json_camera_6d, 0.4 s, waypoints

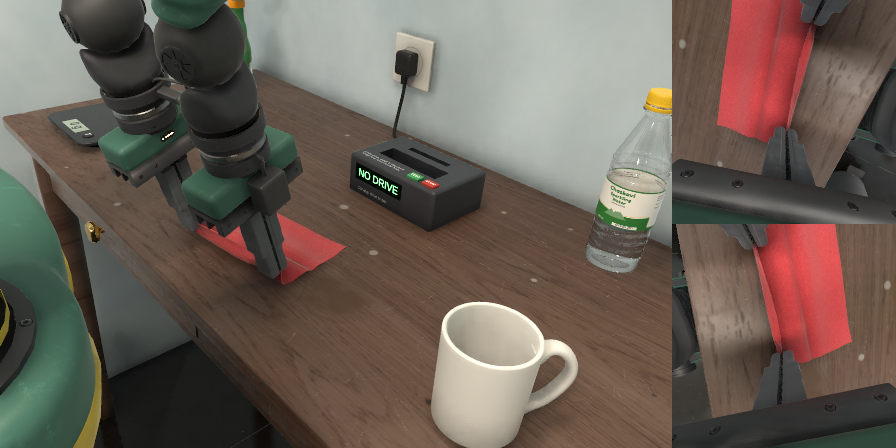R -71 41 657, 14 72 68, 63 -60 49, 2. L -177 -10 733, 15 72 68, -64 60 -49, 2. Base. Camera 405, 4 -86 -51
{"right": {"position": [-0.071, 0.041, 0.657], "rotation": [-0.762, -0.361, 0.538, 0.632, -0.597, 0.494], "gripper": 0.002}, "left": {"position": [-0.177, -0.010, 0.733], "rotation": [0.754, 0.362, -0.548, -0.640, 0.596, -0.486], "gripper": 0.002}, "base": [0.000, 0.000, 0.000]}

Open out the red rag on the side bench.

{"right": {"position": [-0.079, 0.055, 0.655], "rotation": [-0.758, -0.358, 0.545, 0.633, -0.603, 0.485], "gripper": 0.024}, "left": {"position": [-0.185, 0.003, 0.731], "rotation": [0.761, 0.358, -0.542, -0.631, 0.603, -0.487], "gripper": 0.024}, "base": [0.000, 0.000, 0.000]}
